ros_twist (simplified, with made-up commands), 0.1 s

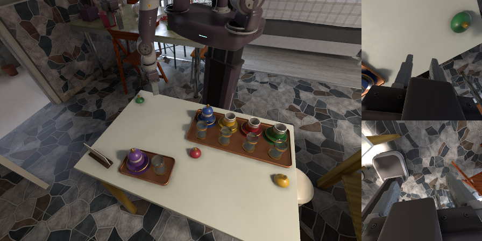R 277 -474 1099, 0 0 -100, 0 -100 0, 94. L 373 -39 917, -1 1 -100, -35 -94 0, 36. Base. Camera 732 551 1433, -44 -50 -74, -72 69 -4

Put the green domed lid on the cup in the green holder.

right_twist: {linear: {x: 0.002, y: -0.003, z: -0.002}, angular: {x: 0.00, y: 0.00, z: 0.00}}
right_gripper: {position: 0.094}
left_twist: {linear: {x: 0.095, y: -0.222, z: -0.024}, angular: {x: -0.01, y: 0.00, z: -0.55}}
left_gripper: {position: 0.036}
cmd_vel: {linear: {x: 0.000, y: 0.000}, angular: {z: 0.00}}
